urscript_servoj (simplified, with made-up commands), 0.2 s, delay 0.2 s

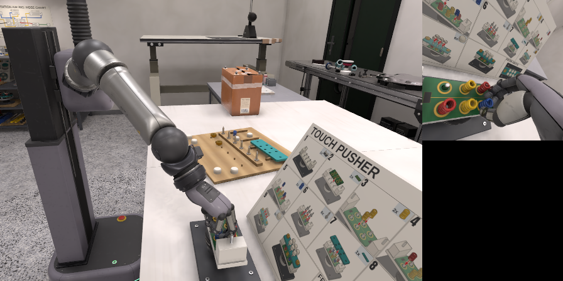R joints 144 61 -29 59 -4 -22 -22, 405 -674 833, 4 3 -100, 73 -68 1, 13, tips 12 28 104, 20 54 104, 5 53 104, -8 36 46. Torso joints 683. Base. Camera 303 -1099 1220, 18 90 -39, 98 -19 2
servoj([2.5135, 1.0667, -0.5115, 1.0214, -0.0754, -0.3860, -0.3805])
rq_move(213)
set_thumb([0.012, 0.028, 0.104])
set_index([0.020, 0.054, 0.104])
set_middle([0.005, 0.053, 0.104])
set_ring([-0.008, 0.036, 0.046])
set_torso([0.683])
set_base([0.000, 0.000, 0.0000])

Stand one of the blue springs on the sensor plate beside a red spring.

servoj([2.6950, 0.9112, -0.6543, 1.1796, -0.0673, -0.4068, -0.3461])
rq_move(211)
set_thumb([0.012, 0.027, 0.104])
set_index([0.020, 0.054, 0.105])
set_middle([0.005, 0.054, 0.104])
set_ring([-0.008, 0.035, 0.048])
set_base([0.000, 0.000, 0.0001])
